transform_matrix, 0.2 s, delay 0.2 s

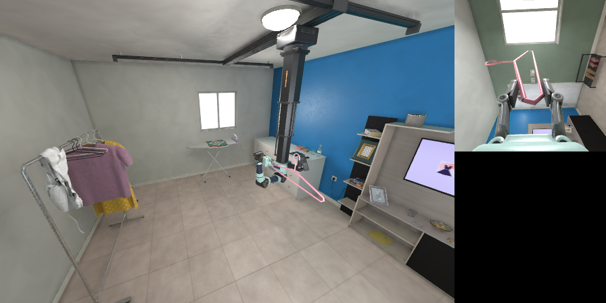R 289 -480 1437, 97 -25 0, 0 0 -100, 44. Base. Camera 916 -1305 1938, -78 51 -36, 56 83 -2
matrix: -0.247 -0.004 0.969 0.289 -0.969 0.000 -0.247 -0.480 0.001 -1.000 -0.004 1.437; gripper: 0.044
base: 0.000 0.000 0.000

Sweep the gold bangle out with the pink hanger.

matrix: -0.244 -0.002 0.970 0.289 -0.970 -0.002 -0.244 -0.481 0.002 -1.000 -0.001 1.438; gripper: 0.035
base: 0.007 0.057 0.091
